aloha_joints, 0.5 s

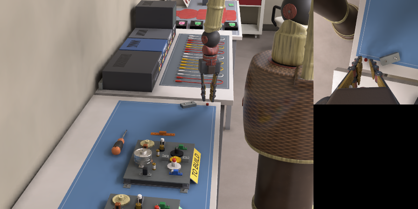R joints 30 24 53 95 0 8 -147, 396 -211 44, 0 0 -100, 90 44 0, 24. Torso joints 433. Base. Camera -22 1661 847, 31 -86 -41, -94 -34 0
[0.526, 0.423, 0.928, 1.650, 0.005, 0.137, -2.557, 0.18, 0.433, 0.000, 0.000, 0.000]

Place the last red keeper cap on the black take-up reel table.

[0.525, 0.440, 0.933, 1.638, 0.006, 0.129, -2.557, 0.18, 0.433, 0.000, 0.000, 0.000]
